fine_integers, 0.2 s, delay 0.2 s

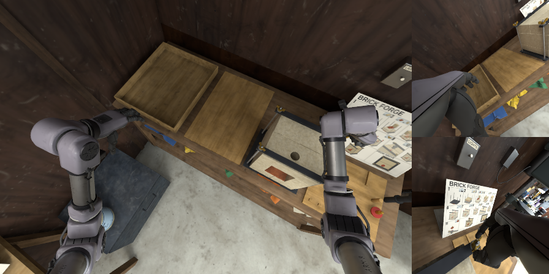R 470 -539 287, 0 0 -100, 7 -100 0, 10, tips 12 29 124, 22 65 125, 5 43 74, -11 40 65, -27 38 59. L 451 271 361, 0 0 -100, -86 50 0, 96, tips 15 25 117, 27 -118 116, 5 -119 117, -17 -119 114, -42 -113 95. Base. Head 0 68. Camera 216 0 934, 37 0 -93, 0 -100 0
47025,-53917,28739,-31370,-1081,-72,1030,1154,2877,12409,2207,6506,12543,500,4308,7386,-1132,4007,6526,-2703,3751,5895,45061,27052,36108,-15655,27193,21,9600,1501,2545,11685,2736,-11821,11631,500,-11912,11702,-1747,-11948,11378,-4214,-11282,9541,0,0,0,-13,11950

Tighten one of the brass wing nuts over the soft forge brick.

46976,-53981,29046,-31205,-3422,-36,1545,1766,2504,12392,2210,6737,12543,500,4317,7434,-1136,4011,6537,-2727,3744,5892,45039,27035,36083,-15654,27191,24,9600,1494,2503,11735,2759,-11899,11550,500,-11980,11771,-1738,-11947,11381,-4214,-11438,9396,6,0,3,-16,11949
